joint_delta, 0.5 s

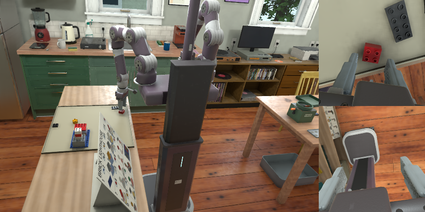R joints -4 -9 28 126 0 34 4, 304 -172 303, 0 0 -100, 0 -100 0, 94. L joints 29 35 49 112 1 -16 27, 248 293 55, 0 0 -100, 83 -56 0, 47. Torso joints 873. Base. Camera -1125 496 866, 82 -28 -50, -28 -96 8

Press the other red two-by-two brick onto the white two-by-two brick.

R500500500500500500500500 L508523501478499499487500 B500500500
